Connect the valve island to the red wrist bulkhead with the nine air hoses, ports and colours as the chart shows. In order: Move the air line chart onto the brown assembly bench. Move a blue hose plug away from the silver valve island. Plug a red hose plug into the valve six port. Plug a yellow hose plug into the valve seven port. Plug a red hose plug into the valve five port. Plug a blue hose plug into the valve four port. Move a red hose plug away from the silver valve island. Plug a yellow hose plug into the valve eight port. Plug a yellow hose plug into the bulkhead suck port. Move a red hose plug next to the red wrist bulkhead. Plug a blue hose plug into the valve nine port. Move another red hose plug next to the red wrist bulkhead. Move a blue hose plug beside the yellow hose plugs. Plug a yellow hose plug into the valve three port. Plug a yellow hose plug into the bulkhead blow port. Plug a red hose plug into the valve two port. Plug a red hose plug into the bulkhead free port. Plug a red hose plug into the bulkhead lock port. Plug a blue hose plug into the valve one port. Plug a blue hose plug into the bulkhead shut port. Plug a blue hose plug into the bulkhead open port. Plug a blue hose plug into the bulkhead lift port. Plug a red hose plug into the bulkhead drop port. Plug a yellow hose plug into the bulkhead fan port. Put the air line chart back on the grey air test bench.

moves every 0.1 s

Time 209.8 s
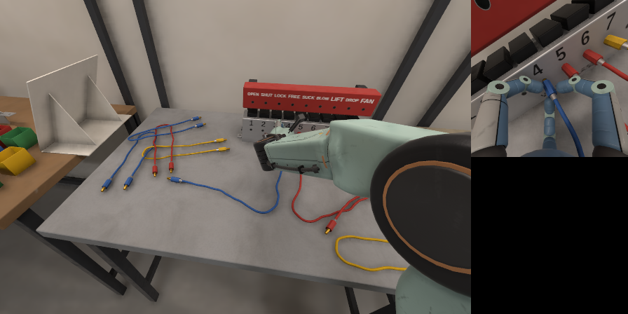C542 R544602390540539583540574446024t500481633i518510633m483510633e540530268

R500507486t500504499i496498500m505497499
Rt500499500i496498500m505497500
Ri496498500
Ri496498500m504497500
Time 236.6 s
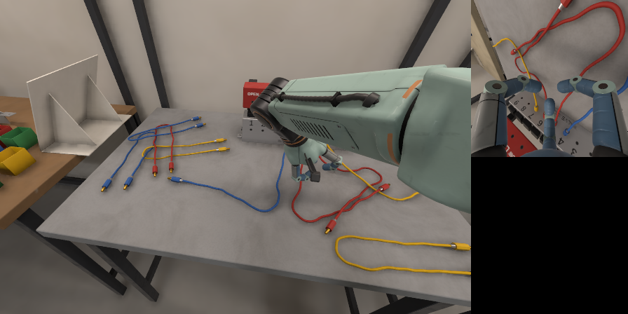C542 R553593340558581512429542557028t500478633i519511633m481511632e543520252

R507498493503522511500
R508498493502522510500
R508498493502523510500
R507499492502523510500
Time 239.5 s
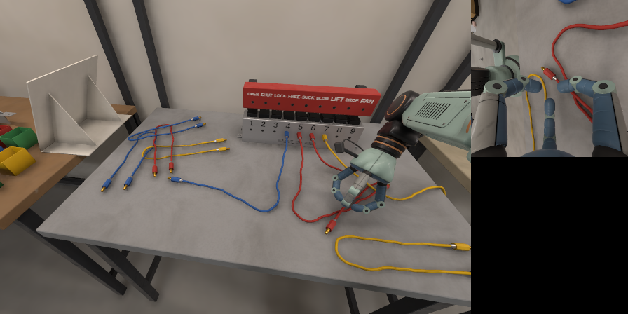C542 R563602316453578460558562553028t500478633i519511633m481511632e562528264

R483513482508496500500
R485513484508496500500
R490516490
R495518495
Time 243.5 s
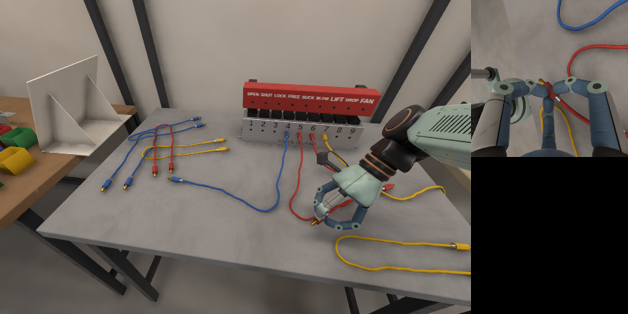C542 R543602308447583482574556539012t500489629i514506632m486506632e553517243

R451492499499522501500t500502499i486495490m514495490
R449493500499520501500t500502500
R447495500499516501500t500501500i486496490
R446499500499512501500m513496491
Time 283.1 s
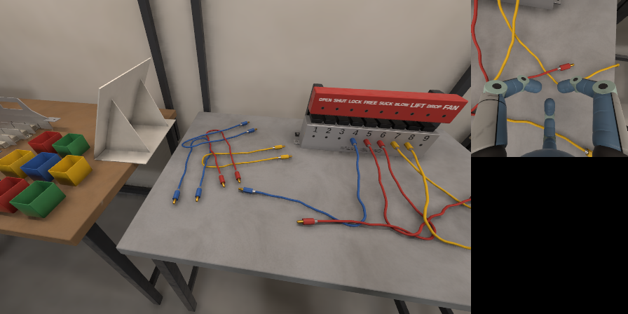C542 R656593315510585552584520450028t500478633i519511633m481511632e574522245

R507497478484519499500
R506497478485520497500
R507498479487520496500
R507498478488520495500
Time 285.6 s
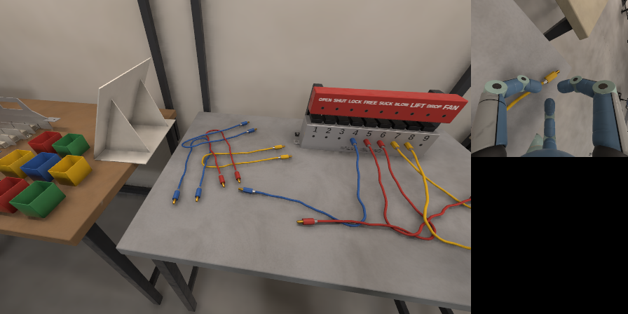C542 R676604275556578471495468405028t500478633i519511633m481511632e573523249

R519513486500509500500
R517515489500508499500
R512517492500505499500
R506517496500502500500
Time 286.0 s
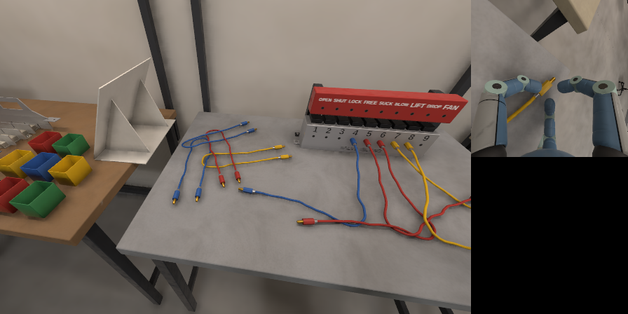C542 R682610271553578466485468406028t500478633i519511633m481511632e580527252

R502514498
R501509499
R500505500
hold
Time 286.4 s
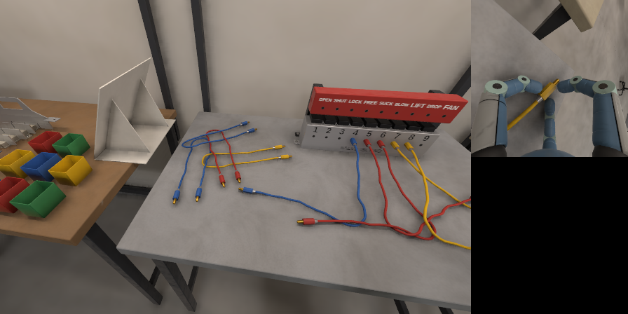C542 R683614270553578466485469406027t500479632i519511633m481512632e582528253

R500503499
hold
Rt500498501m500499500
hold
Rt500504501i496497500m504497500
R500504500
R500505499t500505500i496497500
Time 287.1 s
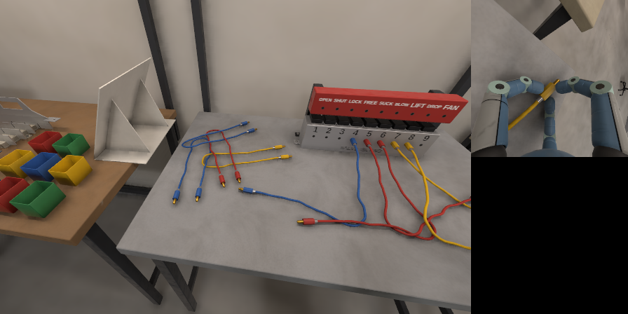C542 R683614270553578466485469406020t500482632i516509633m484509632e582528253

R500505499t500499500i499499499m500499500
Rt500506497i491495494m508495495
Rt500510493i485491488m515491489
Rt500512492i484491487m516490487
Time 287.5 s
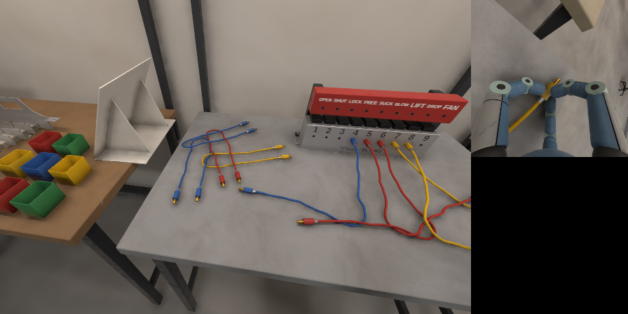C542 R683614270553578466485469406011t500484631i507504626m488509631e582528253

R500501498t500510493i491495494m514490488
R500497498t500509494i500501504m511490490
R500493499t500507495i509506512m505489493
R500489500t500504498i513508514m499490497
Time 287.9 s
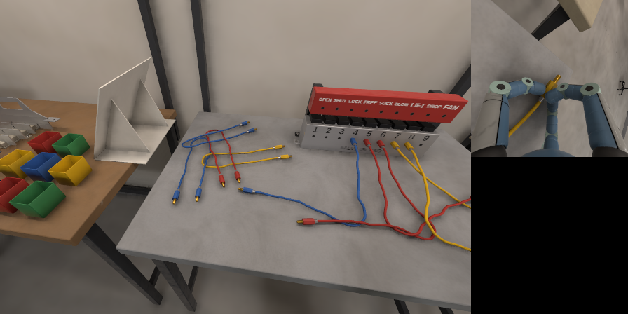C542 R683612270552578465485468406007t500484632i504502624m491510631e582528252

R500486501t500502497i513507511m497492498
R500486500t500502497i508504505m496495499
R500491500t500502498i501501499m497497500
R500496500m499498500
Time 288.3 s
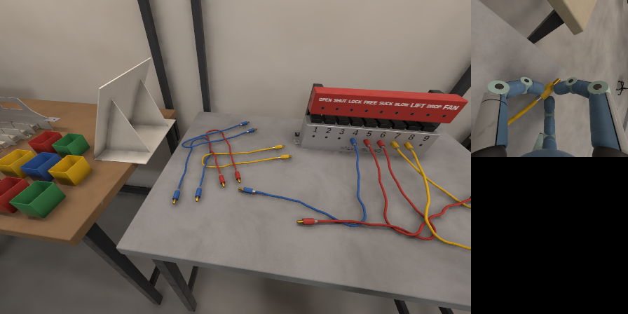C542 R683608270552578465485468406017t500483632i514508632m486508632e580527252

Rt500503499i497498498m502497499
R500500500t500504498i497498498m504497497
R499500501500499500500t500505497i496497497m506495496
R495496504500495500500t500506496i495497496m508494494
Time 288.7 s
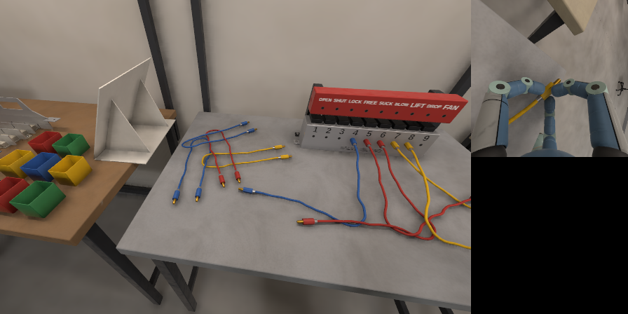C542 R683607270553578466486468406014t500483632i510506630m486509632e580527251

R489492509500489499500
R483489515500483499500t500507496i497498499m508492494
R479487519500478500500t500508496i497499500
R480487520500475500500t500509495i497498499m508490493
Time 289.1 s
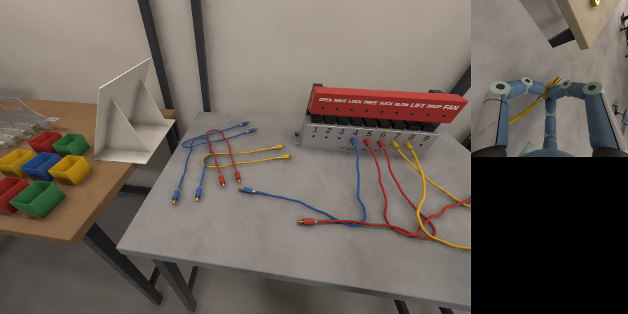C542 R676603277560577479508468406010t500484632i506503627m488510632e571521247

R483489521500475500500t500510494i496498498m509490492
R485491521500475500500t500510493m509489492
R486492521500475499500i498499499
R486492521500476499500t500509493i500500501
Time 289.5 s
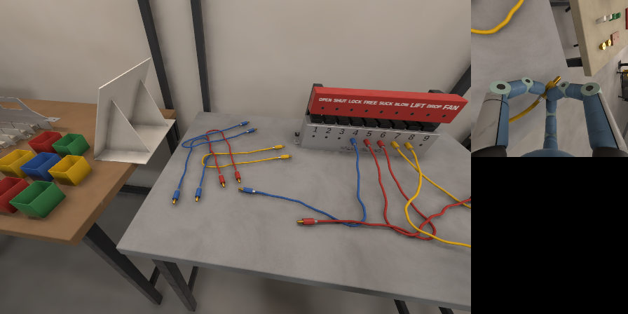C542 R669598288564576506547467418007t500484633i503502625m489510631e562517242

R486492520500477500500t500508494i502501503m505489494
R487493520501477500500i504502504m504489495
R488492519501479499500t500507495i505503504m503490495
R488492519500480499500m503490496
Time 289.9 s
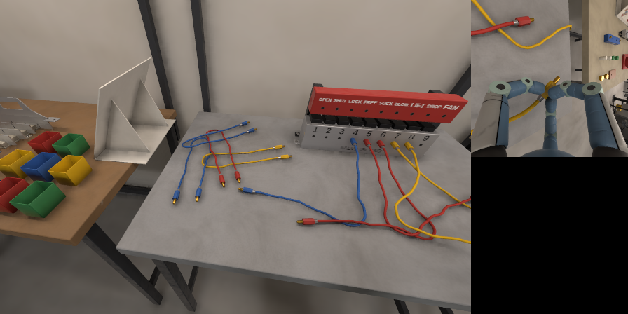C542 R664595296561576524568467435009t500484633i506503628m488509632e557516239

R487492520500480500500t500506495m502491496
R486492521501480500500i501501501
R485491523501479500500t500507495i499500500m504491495
R483490525500477499500t500509494i497498498m507491494
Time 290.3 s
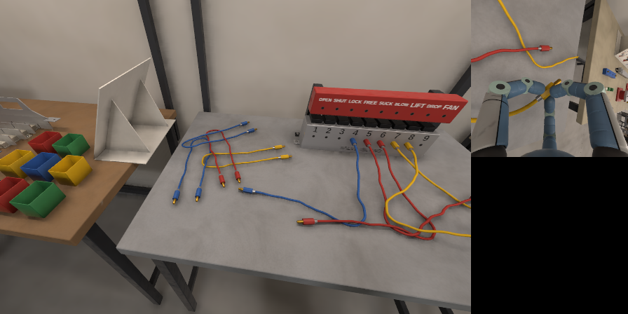C542 R656591308549575544586466461012t500484632i508505629m486508633e556515237

R480489528500476499500i496498497m509490492
R477486532501475500500
R475484535502474500500
R472482537502476500500t500507495m508490492
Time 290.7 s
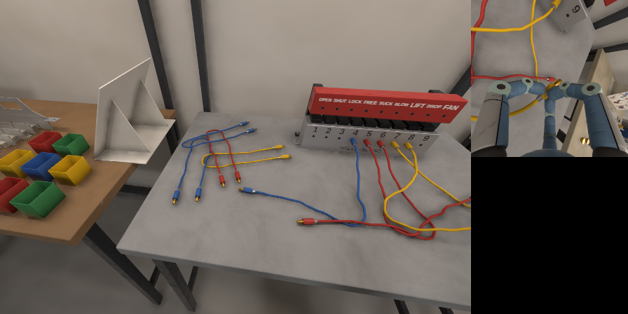C542 R646584323531573560594465495009t500484632i504503626m486509633e557515238

R469479538502477500500i501500501m508490493
R467477537503478500500
R467476536503480500500i502501502m507490493
R467475535503484500500
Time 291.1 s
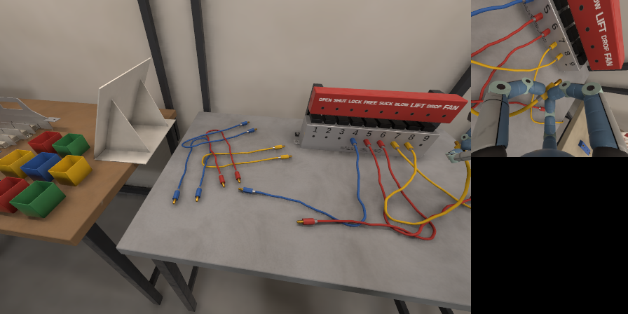C542 R633575337514571569591464519009t500484632i505503627m486509633e558516240

R465475536503488500500t500506496
R464476537503494500500
R464479538503500501500t500507496
R464485539504504501500t500506496i502502502m506491493
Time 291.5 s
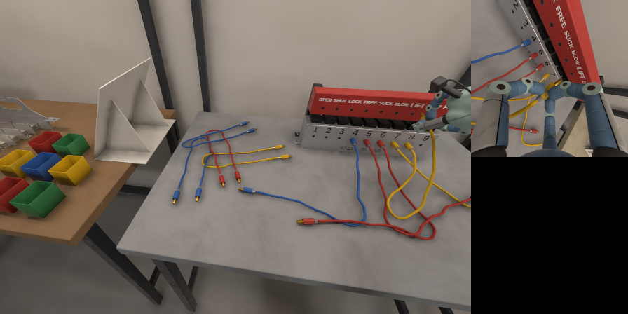C542 R616564356508568573589463525010t500484632i506503627m486509633e557517242

R467495539504507500500i501501501m507490493
R478513533503506500500t500507495i500501500m508490492
R490528525502503500500i499500500
R499530515
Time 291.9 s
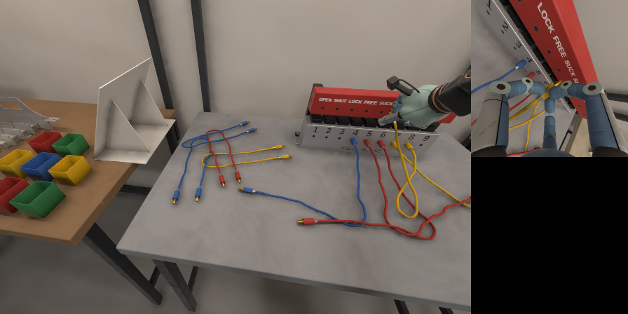C542 R608571369513566574591462517011t500484632i506504627m486509633e558519247

R501521508i498499499m509490491
R500511504t500506496i500500501m508491493
Rt500505497i502502502m506492494
hold
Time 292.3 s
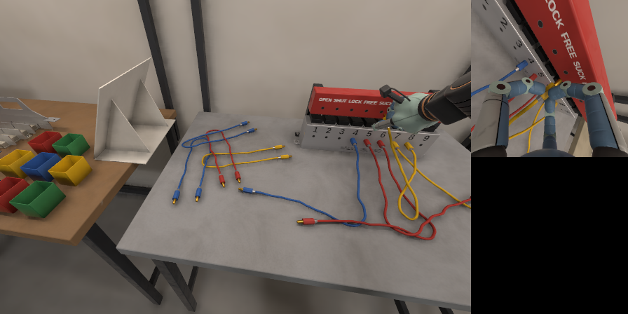C542 R608575371513565575591462517010t500484632i506504627m486509633e559520249

hold
Ri501501501
R500500502497500500500
R501500507492499501500i500499500
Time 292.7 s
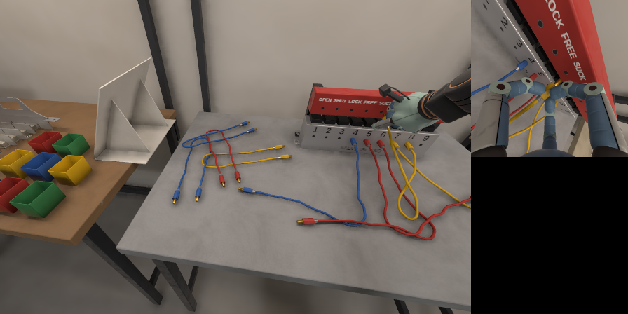C542 R608575372513568572591463519011t500484632i507505628m486509633e559520250

R502501511489499502500
R502501511488499503500
R501500508490499502500
hold
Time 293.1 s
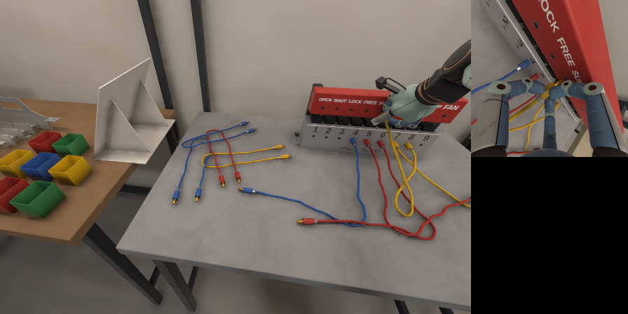C542 R609576375509578562592469525011t500484632i507504628m486509633e564526259

R500500500499500500500
R500499500
hold
hold
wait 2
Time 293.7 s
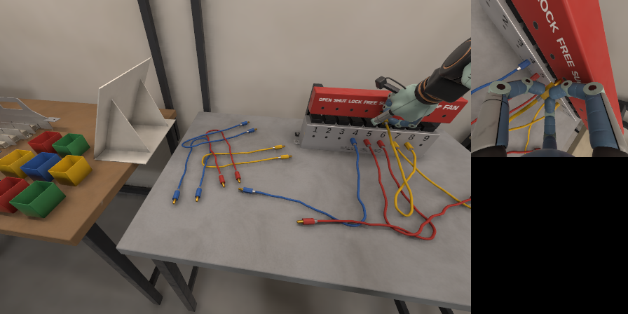C542 R609575375509579561592469526011t500484632i507504628m486509633e564526260

hold
Ri499500500m507493494
hold
hold
R500498500
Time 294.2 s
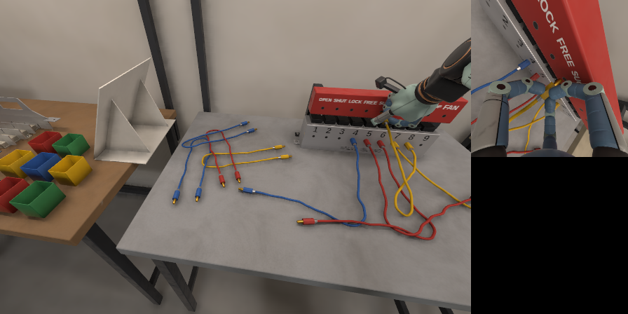C542 R609575375509579561592469526011t500484632i506504627m486509633e564526260

R501495501
R502496503
R503502503
R503504503
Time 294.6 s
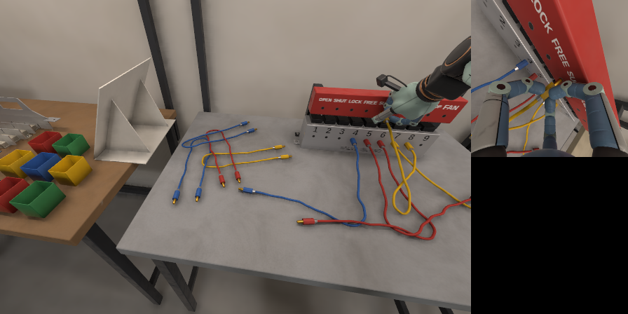C542 R610575376509579561592469526011t500484632i506504627m486509633e564527261

R503503502
R502503502
R502502501
R501501502
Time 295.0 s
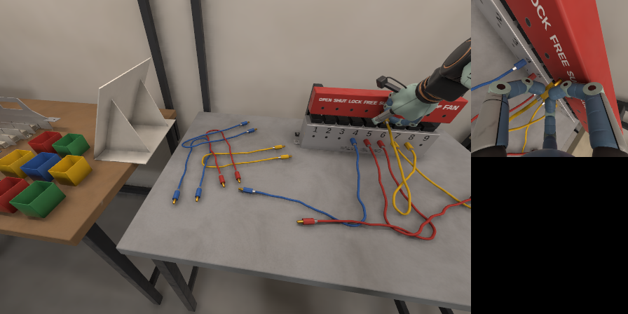C542 R611576377509579561592469526010t500484632i506504627m487509633e565528262

R500500503
R500500503
Rt500506496i500500501m508492493
Rt500507495m508492492
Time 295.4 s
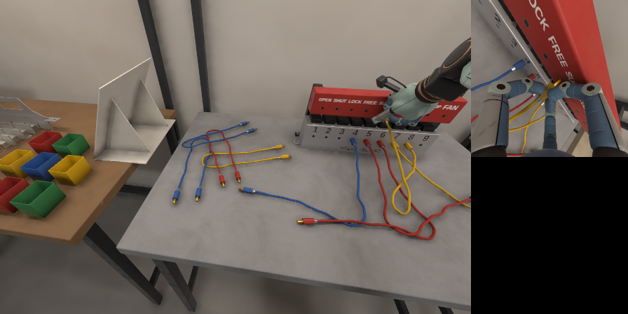C542 R611575378510578562592469525009t500484633i504503626m487509632e565528262

Rm508492493
Rt500506496i502501502m507492494
Rm506492494
hold
R500501502t500510493i498499499m511489489
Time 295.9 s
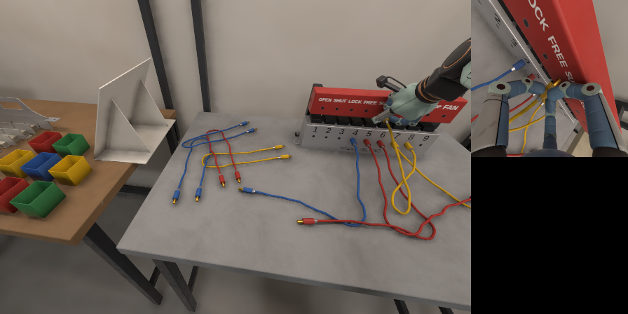C542 R611575378510578562592469525009t500484633i504503626m487509632e565528262

R500501503t500512491i496497497m514488487
R499500503503500500500t500514491i494497497m515487487
R499499502510500499500i497498500m513486488
R498497500514500498500i501501503m510485490
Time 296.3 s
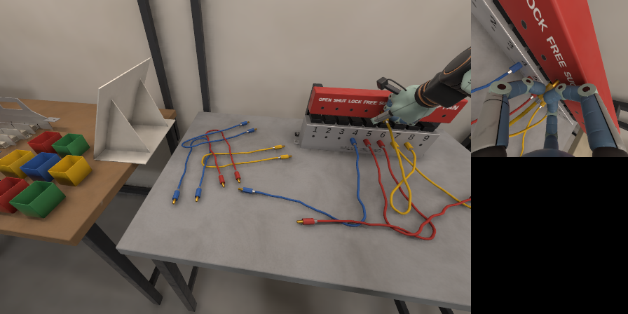C542 R611575378510572569591465522005t500484633i499500623m491511631e564526260

R498496499515500497500t500512492i503502505m508484491
R498496499515500497500t500511492i505503506m507485491
R499496499515500498500t500510493i506504507m505486492
R499497499514500498500t500509493i506505506m505488493
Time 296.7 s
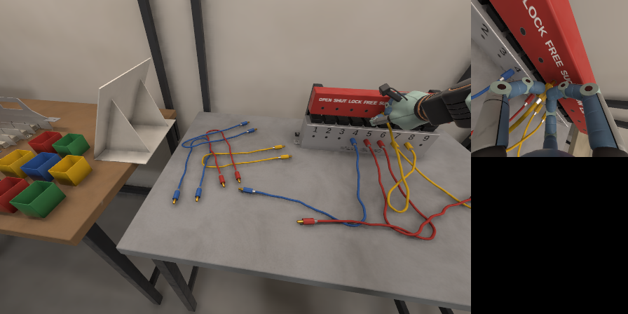C542 R610574378512556582590459515007t500484634i503502627m489510633e561522253

R499498499514500498500t500508494m504489495
R500499499510501498500t500506495i502501500m502492497
R501499502t500504497i503501501m501494498
R501500504t500505497i502500500m502494497
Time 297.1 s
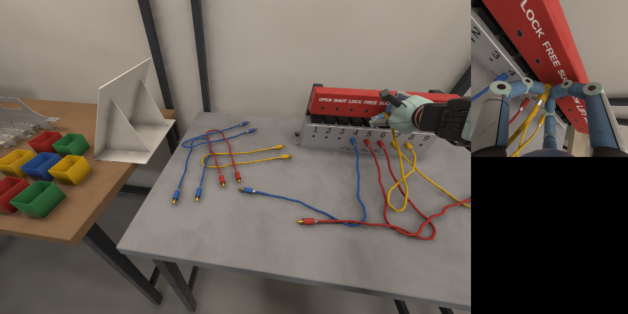C542 R610573378515543589589454508012t500484633i507505630m486509634e560520251

R501501505t500506497i500499500m505493496
R500500504t500508495i497498497m509492493
Rt500510494i495497496m512491491
Rt500510493i494497495m513490489
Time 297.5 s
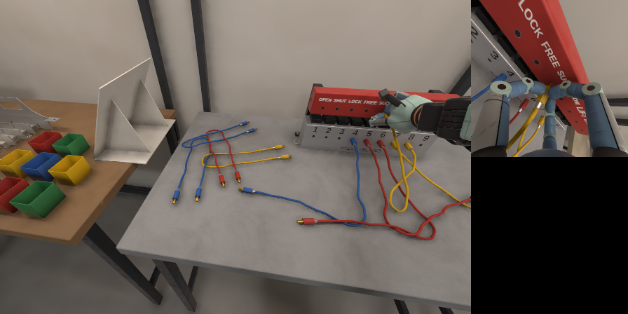C542 R611573379514543589589455508009t500484633i505503627m486510634e560521252

Rt500511493i495497497m514489489
Rt500511492i496498497m514487487
Rt500511493i497498499m513487489
Ri498499499m513489489
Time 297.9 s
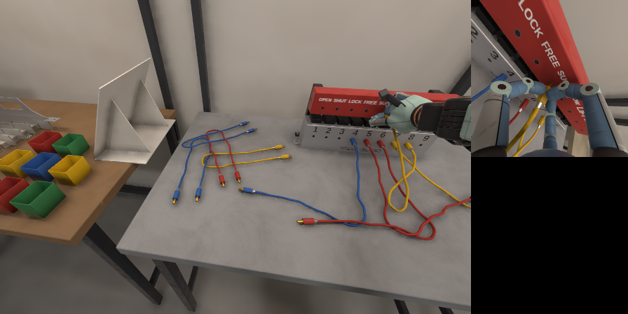C542 R611573379514543589589455508008t500484633i503502626m487510633e560521252

R500500500t500505497i499500500m506494496
R499500497t500501500m501500500
R499499493
R499499490
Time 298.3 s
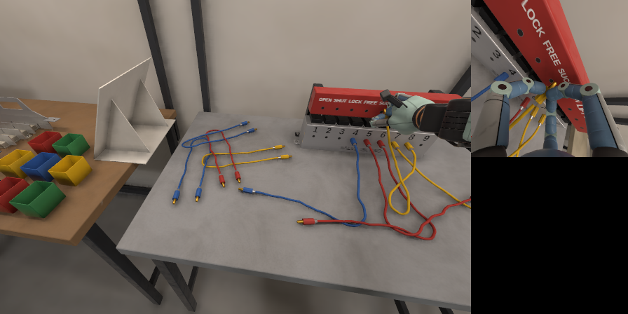C542 R610572377514543589589454508007t500485633i502502626m488511633e559520250

R499500490m500499500
R499501492t500500499i501500500
R499501494
hold
